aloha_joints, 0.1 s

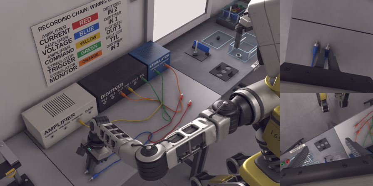R joints 124 43 -88 110 124 -104 73, 340 -150 1088, 0 0 -100, 0 100 0, 110. L joints 81 101 -99 95 -110 76 103, 267 638 801, -8 33 -94, 97 23 -1, 12. Torso joints 330. Base. Camera -405 785 1821, 64 -35 -69, -48 -88 0
[1.422, 1.759, -1.734, 1.653, -1.927, 1.327, 1.793, 0.11, 2.171, 0.744, -1.528, 1.927, 2.155, -1.820, 1.269, 1.00, 0.330, 0.000, 0.000, 0.000]

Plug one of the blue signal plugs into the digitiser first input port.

[1.447, 1.786, -1.643, 1.725, -1.930, 1.410, 1.683, 0.00, 2.170, 0.744, -1.528, 1.927, 2.155, -1.820, 1.268, 1.00, 0.330, 0.000, 0.000, 0.000]
